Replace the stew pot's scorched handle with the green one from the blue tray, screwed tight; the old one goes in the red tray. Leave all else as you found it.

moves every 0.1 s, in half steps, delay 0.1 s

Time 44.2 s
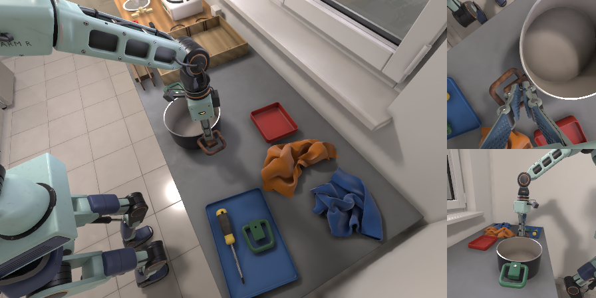C559 R478642352501600500467500595007e417527308

R498502502502404502500
R498502500500406500500
R498502500500406500500
R500502500500404502500
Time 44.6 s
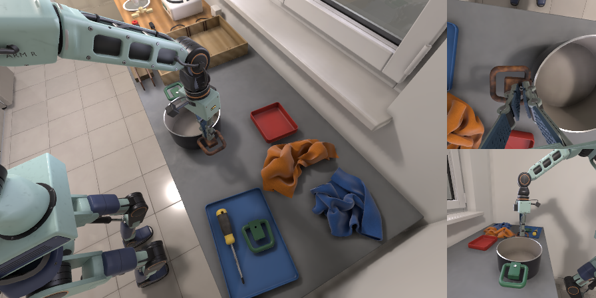C559 R478642352501600500414501551007e419528303

R500500500500406502500
R500500500500404500500
R500502500502406500500
R500500500502406500500
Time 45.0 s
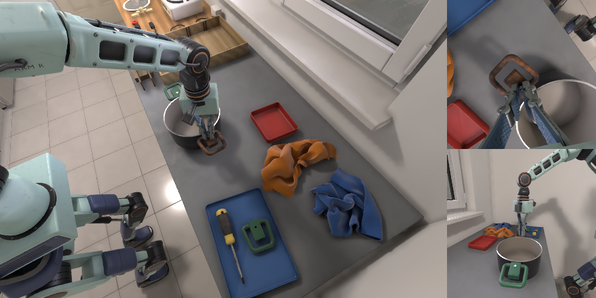C559 R477642352500600500401500483007e422530298

R502502500500406500500
R502502500500408500500
R502500500500408500500
R502500500500408500500
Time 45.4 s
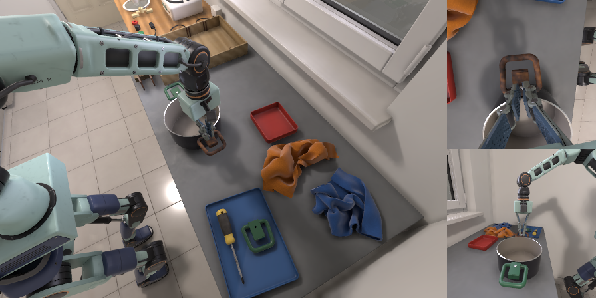C559 R477642352500600500436500423007e425532293

R502502500502410500500
R502502500502410500500
R502502502500408500500
R502500502500408500500
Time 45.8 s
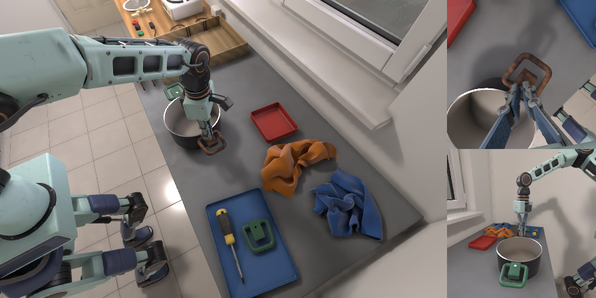C559 R477642352500600500501500400007e429536289

R502500502502410500500
R502502500502408500500
R500502500500428500500
R500502500500468500500
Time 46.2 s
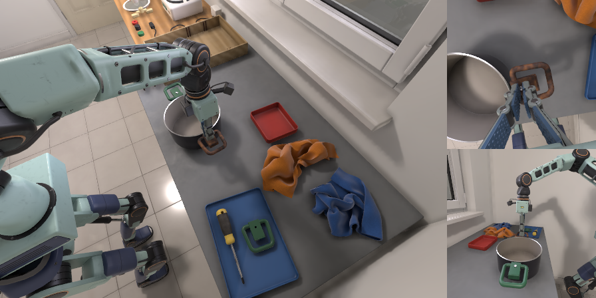C559 R478643352500600500560500420007e432539284

hold
R500502500500500500500
hold
R500500500
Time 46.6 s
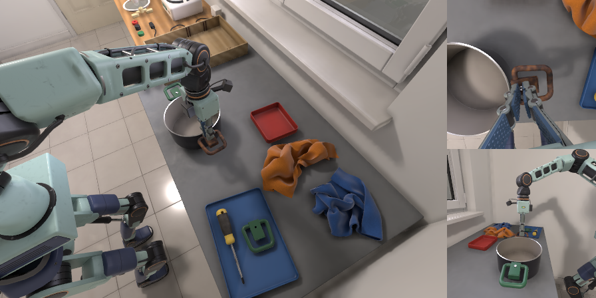C559 R478643352500600500563500422007e432539284

hold
R500498500
R500494500
R500492500
R500492500
R500494500
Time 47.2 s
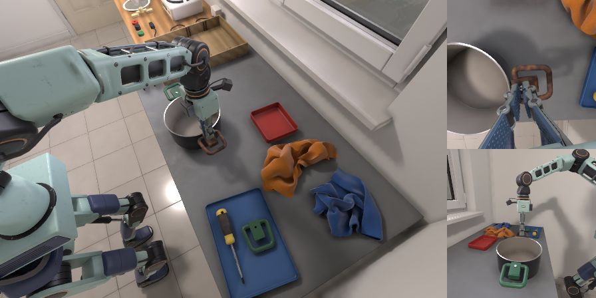C559 R477641352500600500563500422007e431539284

hold
hold
hold
R500488500
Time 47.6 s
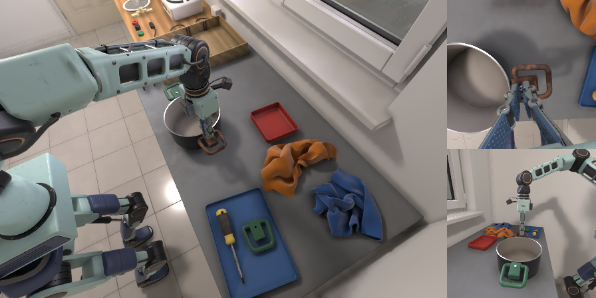C559 R477641352500600500563500422007e431539284

R502476498500502500500
R509466486500514500500
R517464467500532500500
R529478439500556502500
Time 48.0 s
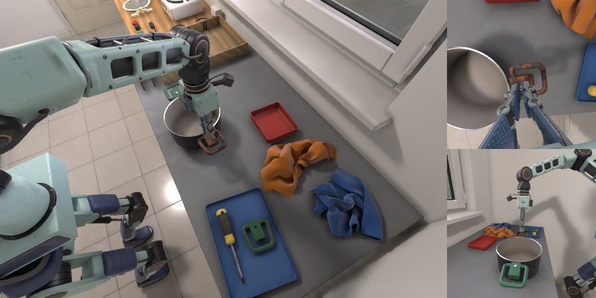C559 R479634348501600500553500415007e428535282

R540498417500578502500
R547506406500588500500
R547506404500588500500
R547506406500588500500
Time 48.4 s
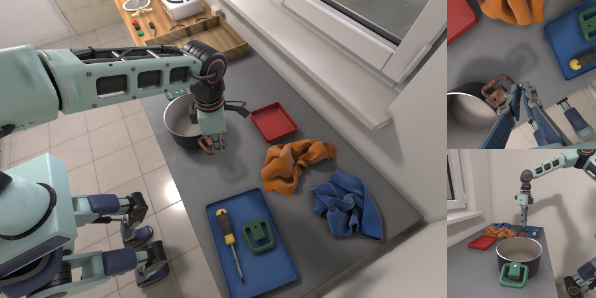C559 R489634329500600500493500400007e425533277

R547508406498588500500
R547506406498588500500
R547506406498588500500e506510481
R547508406498588500500
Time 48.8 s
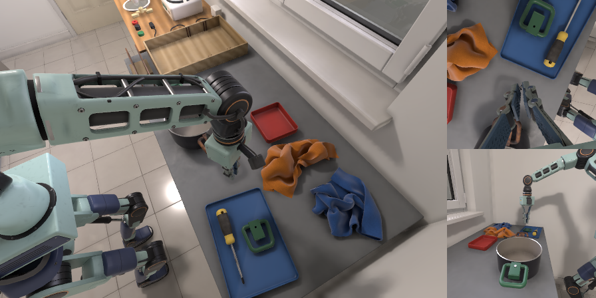C559 R499635308500600500432500427008e425534273

R547512406498588500500
R545524413498586500500
R541540423498578500500
R530558445498556500500
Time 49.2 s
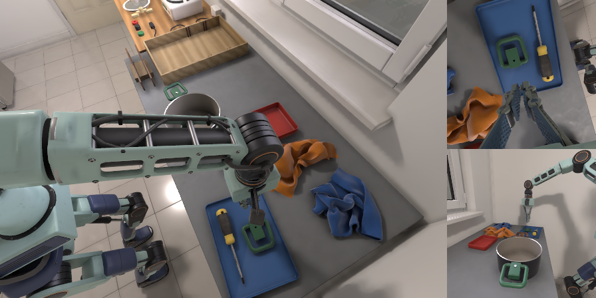C559 R509641289499600500402499483008e430540270

R517570467498536498500
R509568488498518498500
R504554499500506498500
R502528502500502498500
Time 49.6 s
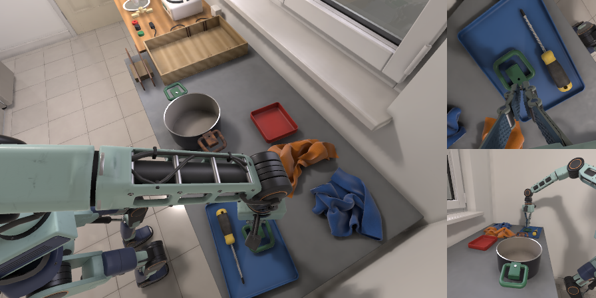C559 R512655285500600500400500500007e435546270

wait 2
R500500500
hold
R500502498
R501502494
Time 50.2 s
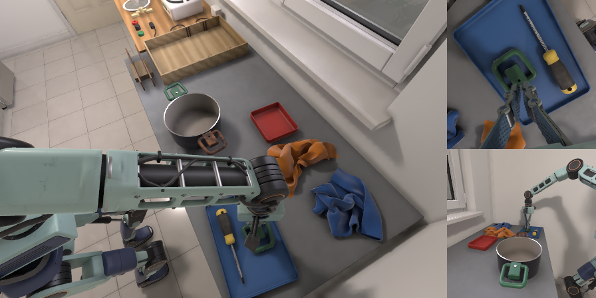C559 R512656284500600500400500500007e435546270

R502504492
R502506492
R502506492
R501506494
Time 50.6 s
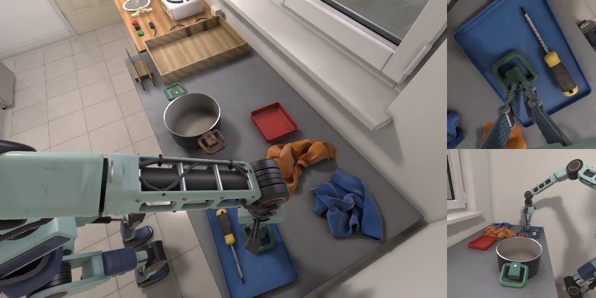C559 R512657283500600500400500500007e435547269

R500506498
R500506500
R500506500
R500506500
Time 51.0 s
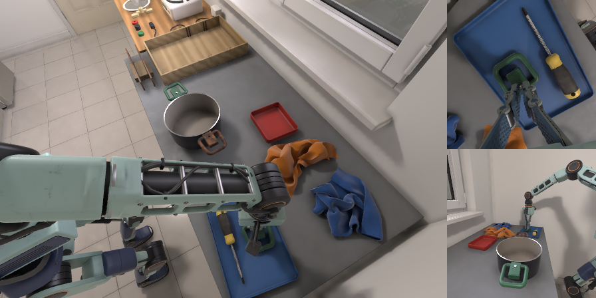C559 R512658282500600500400500500007e435548269

R500508500
R500508500
R500510502
R500510502
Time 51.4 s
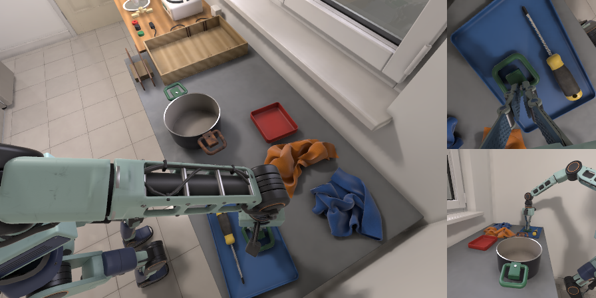C559 R512660282500600500400500500007e436549269

R500508500
hold
hold
hold
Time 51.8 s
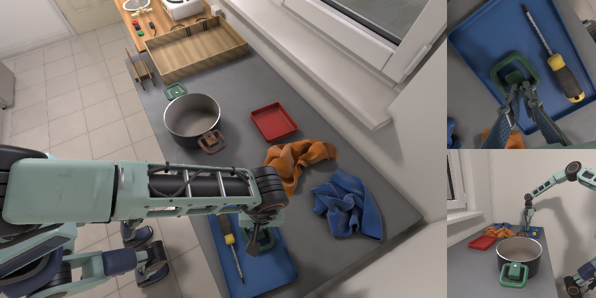C559 R512661282500600500400500500007e436549269

R500500500500500502510
R500500500500500502506
hold
hold
R500488500500500500540
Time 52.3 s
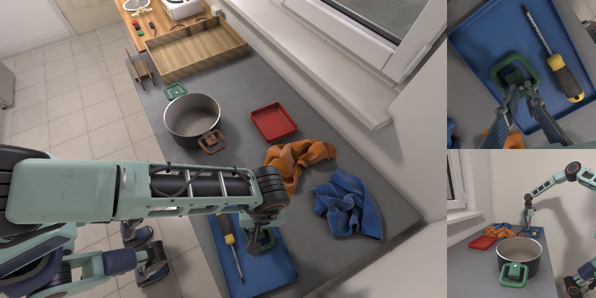C559 R512661282499600500400499500014e437550269

R500470500500500500540
R500446500500500498540
R502424500500500500540
R496410511496496499540
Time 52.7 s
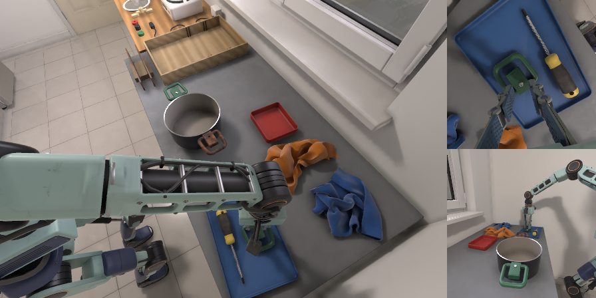C559 R512653282500600500400500500045e433544269

R484410536489490494540
R468430563480482490532e456436546
R458460583472476488500
R455482595468474487500
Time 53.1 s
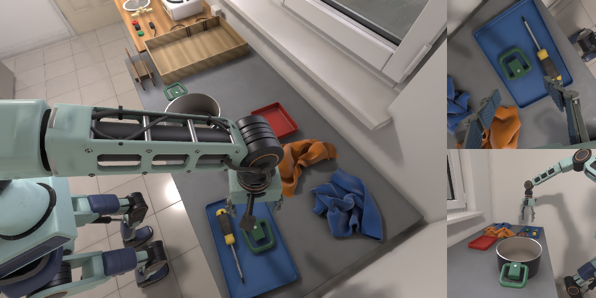C559 R507636292506599490401505490098e424531279

R453492596466472487500
R453494596466472489500
R453494598465474491500
R453494598465474493500
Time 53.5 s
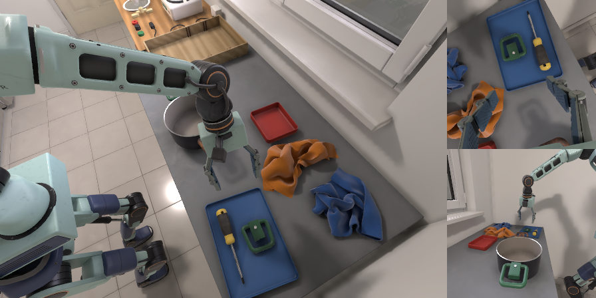C559 R497634313520592468406509468098e418526298

R453496598464476495500
R453502596466480495500
R453512598472484496500
R459516587482490498500e509536565
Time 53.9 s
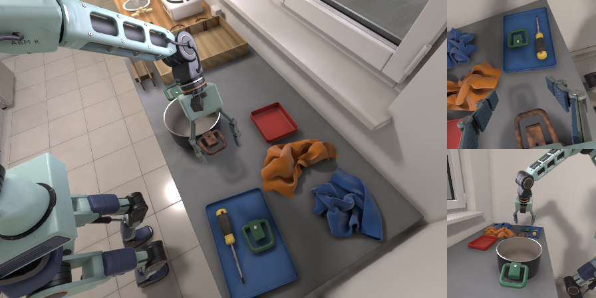C559 R487634335531581450413503451098e417530317

R468518565490494500500
R482514539
R490506516
hold
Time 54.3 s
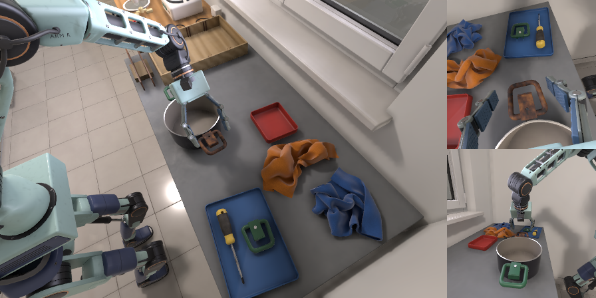C559 R480637348534577445415500447098e418535324

R500500500
hold
R500510500
R498528500500502500500
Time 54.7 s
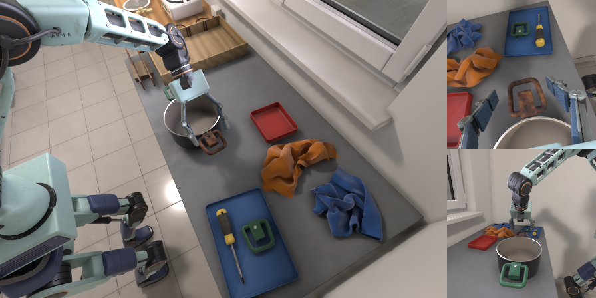C559 R480637348534577446415500447098e418535324

R498536500500504500500
R500534500
R500524500
R500516500
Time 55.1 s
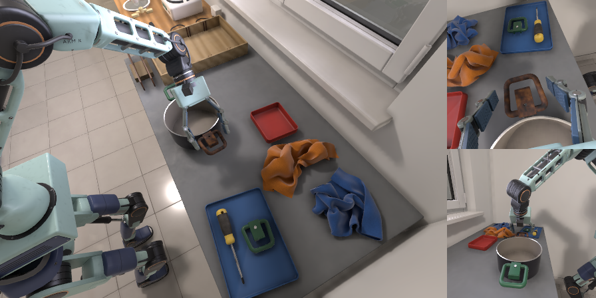C559 R480644347533577445414500449098e420538326

R500508500500500500473
R500504500
R500502500
hold
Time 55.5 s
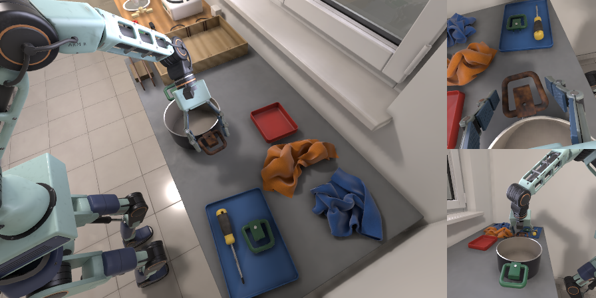C559 R480645348533577445414500449083e420539327

hold
hold
hold
hold
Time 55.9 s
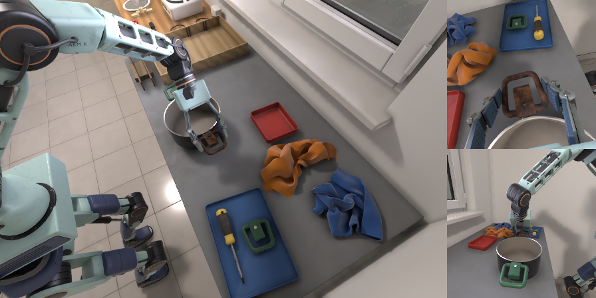C559 R480645348533577445414500449080e420539327

R500494500
R500488500
R500484500
R500482500
R500464500
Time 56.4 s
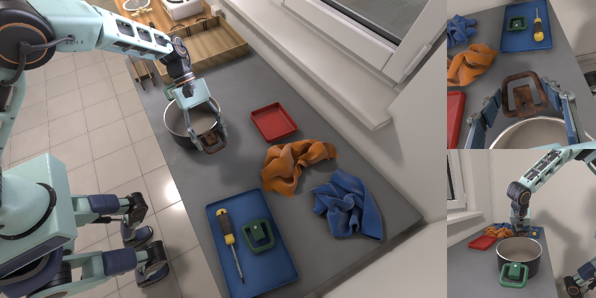C559 R480643348533577445414500449080e419537326

R509448506500496500500
R540452523503480505500
R575468540507462508500
R594486550507452508500
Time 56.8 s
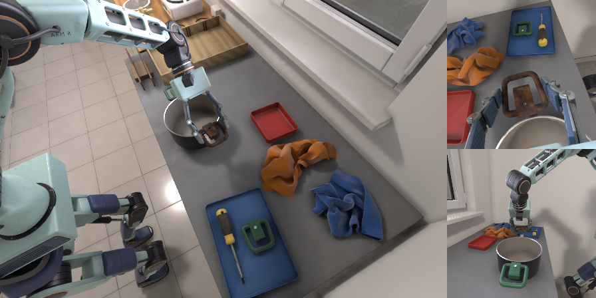C559 R486633351536579450420499440080e419535323

R599498556505448503500
R600502558504444499500e530522486
R600502558505444497500e532526484
R598502560503446495500e531530488
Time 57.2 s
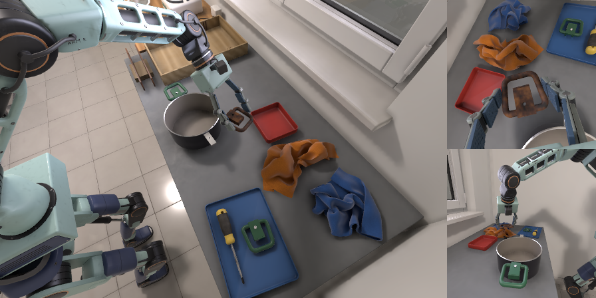C559 R508633363550581469449498414080e425541320

R595508561500448492500
R585530553498454489500
R569552543500464490500
R549572531501478494500
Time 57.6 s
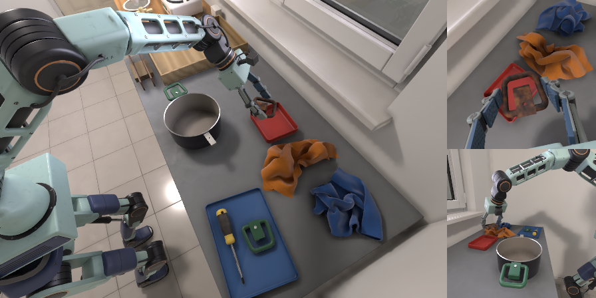C559 R527637374561578488482499402080e432551321

R530580521501488496500
R517576514
R510558508
R503534503
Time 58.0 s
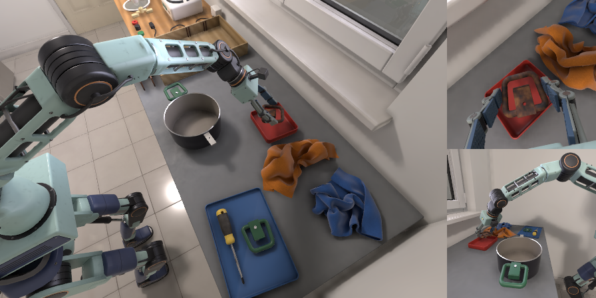C559 R534652379563577493489499401080e436561325

hold
hold
R500500500
R502504500
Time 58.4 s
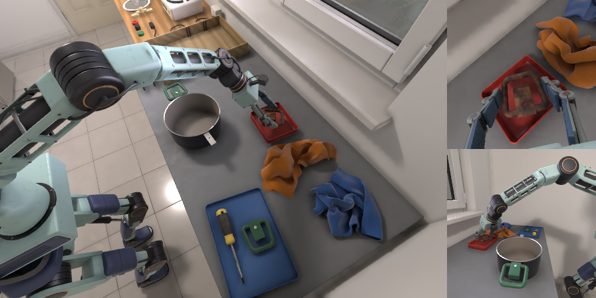C559 R534655379564577493490500401080e436562326

R510518502500502502500
R516534503
R512542502
R504534501
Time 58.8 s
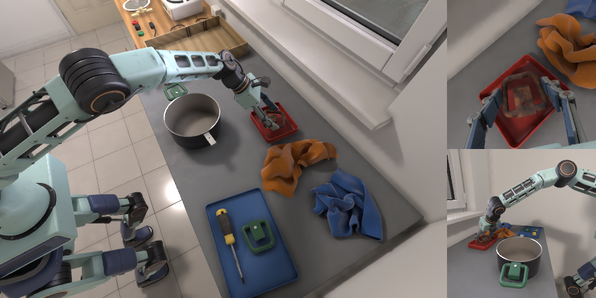C559 R536660379563578492489499401080e438568327

R500522500
R500514500
hold
hold
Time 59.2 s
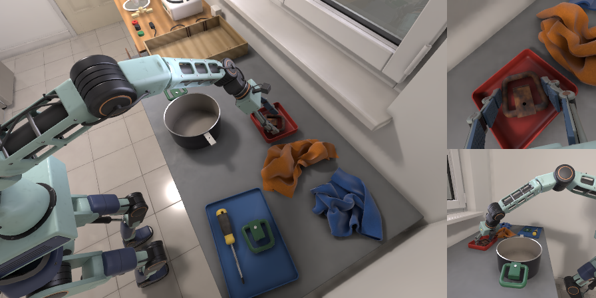C559 R536664379563577492489499401080e438570328

R498504500500500500513
hold
R500504500
hold
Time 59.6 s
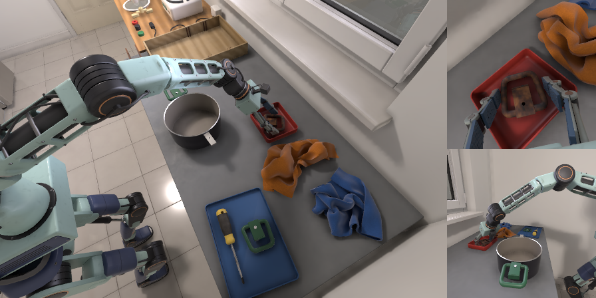C559 R536665379564577492489499401093e438570328

R500486500
R500460500e502482488
R500432500
R500412498
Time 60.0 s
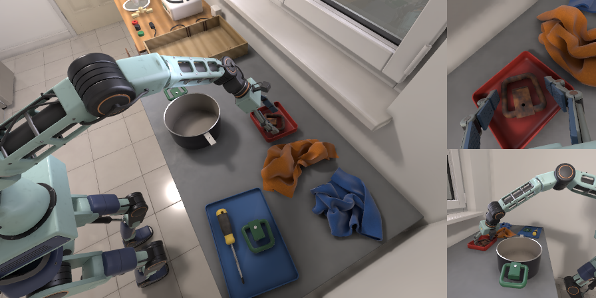C559 R536659379564577492489500401093e438566326

R499400494500504502500
R498400481501508504500
R493416458503516505495
R485446427503526507500
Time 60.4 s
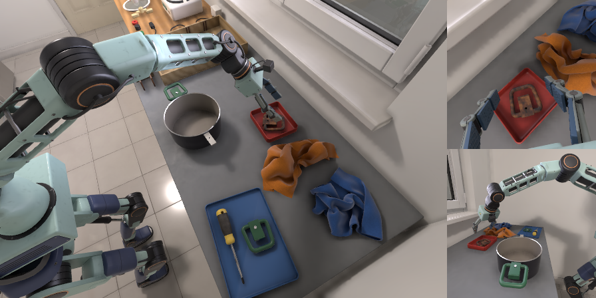C559 R536638376562578491485500401093e435555321

R481472408502534509500
R477492397502540511500
R475502395502542509500
R477504395501542506500e501484467
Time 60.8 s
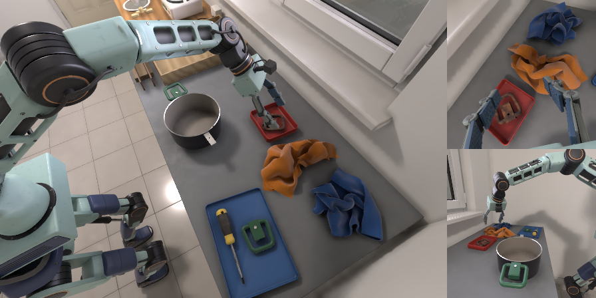C559 R531633356553582478460501409088e433547314

R478504393497542505500e502490470
R478504393497542503500
R475504395496540501500
R475504397494540499500
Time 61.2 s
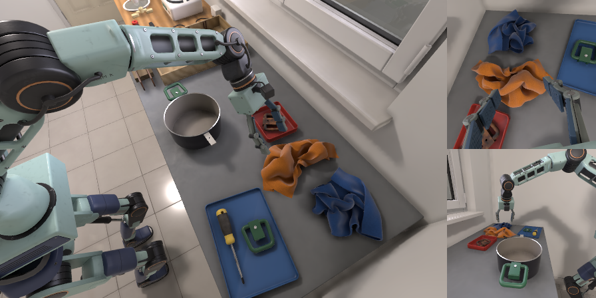C559 R526633333541583463434500425088e432543308

R475502395494542499500
R477504397492540498500
R477508397491538496500
R476516399491536494500
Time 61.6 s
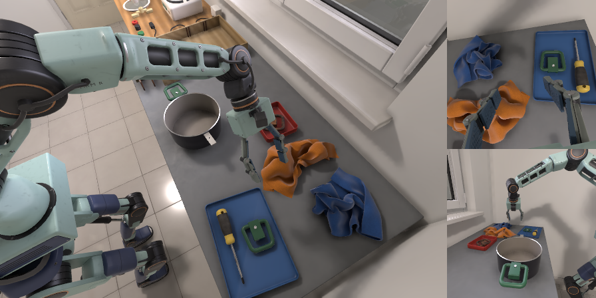C559 R521634310530580448414498448088e432542304

R478528401493530494500
R478546410493522496500
R482562421494514499500e515518477
R484572431496508499500e519522476
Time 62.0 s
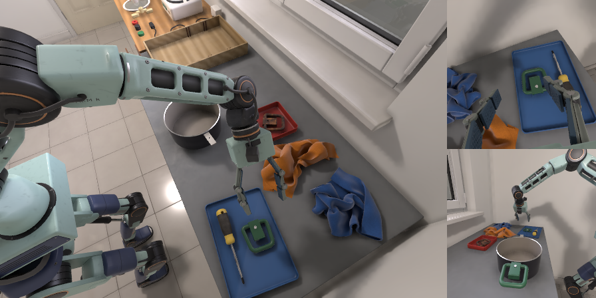C559 R516642289521576439406499467088e434543299

R488570442
R492556461
R493536476
R496514491
